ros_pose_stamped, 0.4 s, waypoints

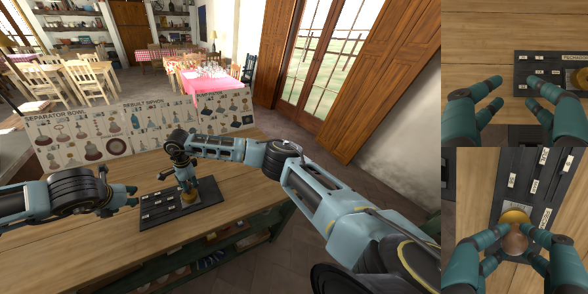R 518 -44 110, 1 0 -100, 97 25 1, 11, tips 19 -13 130, 19 14 130, -19 13 129, -19 -13 129. L 489 162 171, 45 0 -89, 0 -100 0, 33, tips 19 24 131, 19 -24 131, -19 -24 131, -19 24 131. Base. Camera 134 -31 608, 72 -29 -63, -38 -93 0
right_pose: {position: {x: 0.5185, y: -0.0443, z: 0.1100}, orientation: {x: 0.614, y: 0.790, z: 0.002, w: 0.002}}
right_gripper: {position: 0.0115}
right_thumb: {thumb_x: 0.0191, thumb_y: -0.0135, thumb_z: 0.1297}
right_index: {index_x: 0.0186, index_y: 0.0142, index_z: 0.1301}
right_middle: {middle_x: -0.0186, middle_y: 0.0128, middle_z: 0.1293}
right_ring: {ring_x: -0.0186, ring_y: -0.0128, ring_z: 0.1293}
left_pose: {position: {x: 0.4889, y: 0.1624, z: 0.1707}, orientation: {x: 0.972, y: 0.001, z: 0.233, w: 0.000}}
left_gripper: {position: 0.0326}
left_thumb: {thumb_x: 0.0186, thumb_y: 0.0244, thumb_z: 0.1312}
left_index: {index_x: 0.0186, index_y: -0.0243, index_z: 0.1312}
left_middle: {middle_x: -0.0186, middle_y: -0.0240, middle_z: 0.1313}
left_ring: {ring_x: -0.0186, ring_y: 0.0242, ring_z: 0.1314}
base: {forward: 0.0000, left: 0.0000, turn_left: 0.000}

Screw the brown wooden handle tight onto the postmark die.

right_pose: {position: {x: 0.5191, y: -0.0448, z: 0.1053}, orientation: {x: 0.614, y: 0.790, z: 0.003, w: 0.002}}
right_gripper: {position: 0.0000}
right_thumb: {thumb_x: 0.0181, thumb_y: -0.0042, thumb_z: 0.1259}
right_index: {index_x: 0.0196, index_y: -0.0028, index_z: 0.1221}
right_middle: {middle_x: -0.0176, middle_y: -0.0002, middle_z: 0.1243}
right_ring: {ring_x: -0.0176, ring_y: 0.0002, ring_z: 0.1243}
left_pose: {position: {x: 0.4887, y: 0.1624, z: 0.1708}, orientation: {x: 0.972, y: 0.001, z: 0.233, w: 0.000}}
left_gripper: {position: 0.0323}
left_thumb: {thumb_x: 0.0186, thumb_y: 0.0244, thumb_z: 0.1313}
left_index: {index_x: 0.0186, index_y: -0.0248, index_z: 0.1313}
left_middle: {middle_x: -0.0186, middle_y: -0.0239, middle_z: 0.1314}
left_ring: {ring_x: -0.0186, ring_y: 0.0247, ring_z: 0.1314}
base: {forward: 0.0000, left: 0.0002, turn_left: 0.000}
